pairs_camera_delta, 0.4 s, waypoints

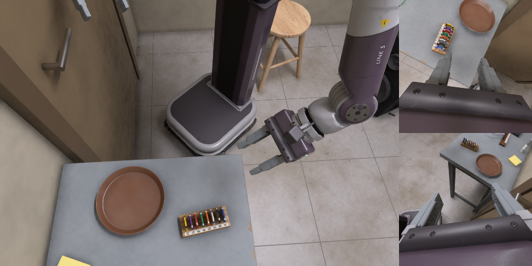R -231 -303 677, 41 89 20, -71 45 -55, 94. L 112 53 601, -69 49 54, -38 -87 30, 52. Camera 751, 0 -45 -89

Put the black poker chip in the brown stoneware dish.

R: position x=+0 y=+0 z=+0 rotation rx=-0.1 ry=+0.0 rz=-0.1 | L: position x=-56 y=+113 z=+23 rotation rx=-5.7 ry=+10.5 rz=+4.9
